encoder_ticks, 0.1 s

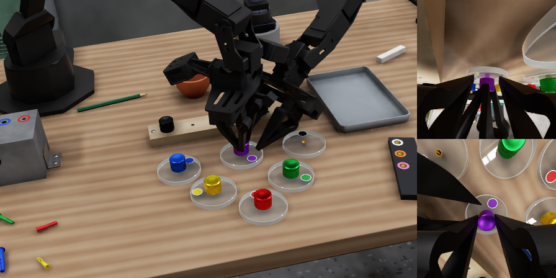R joints 46 31 83 0 66 168, 395 -128 752, 0 0 -100, 85 -53 0, 23. L joints 61 42 81 -9 3 10, 381 -107 743, 40 -70 -59, 87 49 0, 36. Camera 1090 -263 1258, -81 10 -57, 18 98 -9
2566,2395,2995,2049,2802,3955,23,2743,2530,2972,1941,2082,2158,36

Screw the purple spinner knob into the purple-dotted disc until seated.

2566,2395,2995,2048,2802,3764,38,2743,2530,2972,1941,2082,2158,36
